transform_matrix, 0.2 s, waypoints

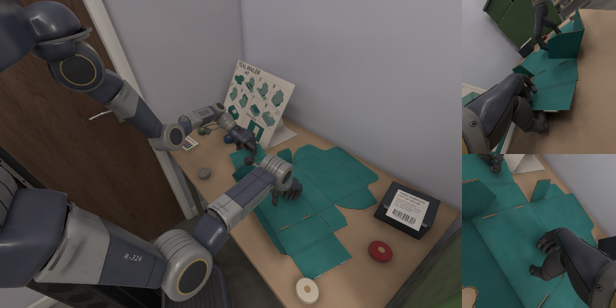R 523 52 22, -17 -7 -98, 79 59 -18, 41, tips 15 19 125, 21 76 125, 4 75 125, -12 75 122, -28 77 109. L 487 320 8, 19 -23 -95, -58 76 -30, 29, tips 16 -17 107, 16 -77 108, 6 -44 74, -10 -40 66, -21 -39 60. Base. Camera 330 -366 649, 9 74 -66, 97 -22 -12
right matrix: -0.589 0.790 -0.170 0.523 0.807 0.587 -0.067 0.052 0.047 -0.177 -0.983 0.022; gripper: 0.041; thumb: 0.015 0.019 0.125; index: 0.021 0.076 0.125; middle: 0.004 0.075 0.125; ring: -0.012 0.075 0.122; little: -0.028 0.077 0.109
left matrix: -0.794 -0.576 0.192 0.487 -0.607 0.759 -0.234 0.320 -0.010 -0.303 -0.953 0.008; gripper: 0.029; thumb: 0.016 -0.017 0.107; index: 0.016 -0.077 0.108; middle: 0.006 -0.044 0.074; ring: -0.010 -0.040 0.066; little: -0.021 -0.039 0.060
base: 0.000 0.000 0.000

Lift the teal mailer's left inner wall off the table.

right matrix: -0.591 0.771 -0.236 0.512 0.805 0.583 -0.109 0.047 0.053 -0.254 -0.966 -0.002; gripper: 0.053; index: 0.022 0.082 0.126; middle: 0.004 0.091 0.128; ring: -0.013 0.076 0.122
left matrix: -0.794 -0.580 0.179 0.492 -0.607 0.762 -0.223 0.305 -0.007 -0.286 -0.958 0.019; gripper: 0.028; thumb: 0.017 -0.016 0.107; middle: 0.006 -0.043 0.073; little: -0.021 -0.039 0.059
